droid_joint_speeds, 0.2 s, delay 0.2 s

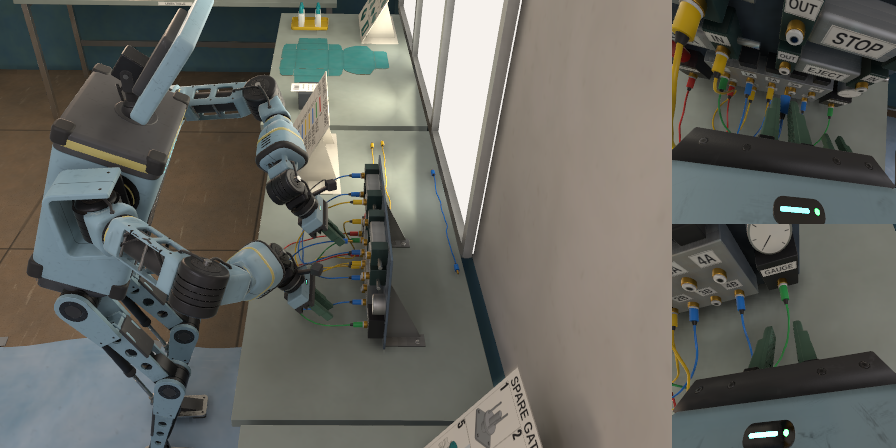R joints 116 47 -123 116 31 -59 97, 546 -233 91, 65 -1 -76, -1 -100 1, 26. L joints 125 -5 -111 83 63 -70 97, 577 -90 209, 65 0 -76, -1 -100 0, 12. Torso joints 444. Base. Camera 534 -1356 1218, 2 80 -61, 100 -2 1

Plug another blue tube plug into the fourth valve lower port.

[0.00, -0.01, 0.00, -0.01, 0.00, 0.00, 0.00, 0.76, 0.00, 0.00, -0.02, 0.00, 0.00, 0.02, 0.01, 1.00, 0.000, 0.000, 0.000, 0.00]
